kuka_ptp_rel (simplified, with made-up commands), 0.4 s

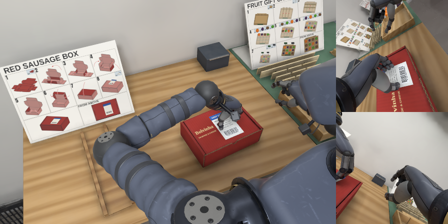R joints 52 81 -94 137 132 57 -63, 473 -252 158, 74 14 -65, 65 6 76, 25, tips 15 19 125, 15 75 126, 6 43 74, -10 41 66, -21 40 59. L joints 70 24 -82 103 69 -57 5, 463 -65 96, 0 0 -100, -28 96 0, 50, tips 15 -14 124, 21 -79 125, 4 -79 125, -12 -80 122, -27 -82 109. Torso joints 701. Base. Camera -54 317 832, 65 -20 -74, -34 -94 -4

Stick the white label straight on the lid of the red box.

R: PTP_REL {A1 8.72, A2 3.81, A3 5.19, A4 -11.52, A5 14.79, A6 -32.50, A7 -6.46}
R: GRIP(25.2)
L: PTP_REL {A1 -1.21, A2 0.40, A3 -0.71, A4 3.98, A5 -3.58, A6 -0.52, A7 4.19}
L: GRIP(50.3)
